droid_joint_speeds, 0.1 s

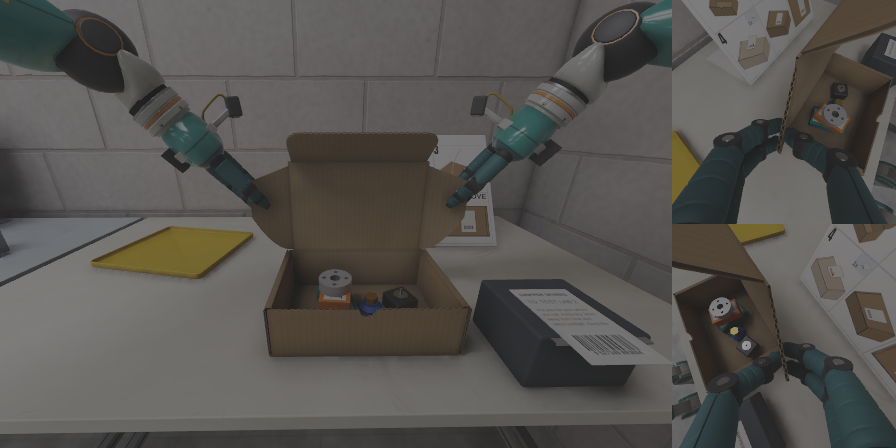R joints 74 65 -60 84 105 -59 58, 588 -203 173, 27 51 -82, 88 -48 -1, 0, tips 0 -8 144, 12 4 145, -12 7 146. L joints 94 61 -90 89 -64 36 -116, 589 111 172, 32 -56 -76, -87 -49 0, 0, tips 0 6 145, 12 -6 146, -12 -8 147. Torso joints 480. Base. Camera 201 -2 274, 94 -2 -35, -2 -100 0

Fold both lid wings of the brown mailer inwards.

[0.04, 0.26, -0.14, 0.65, -0.58, 0.39, 1.29, 1.00, 0.000, 0.000, 0.000, 0.000, 0.000, 0.000, 0.000, 0.000, 0.000, 0.71, 0.05, -0.92, 0.64, -1.35, -0.70, 2.21, 1.00, 0.000, 0.000, 0.000, 0.000, 0.000, 0.000, 0.000, 0.000, 0.000, -0.009, 0.000, 0.000, 0.00]
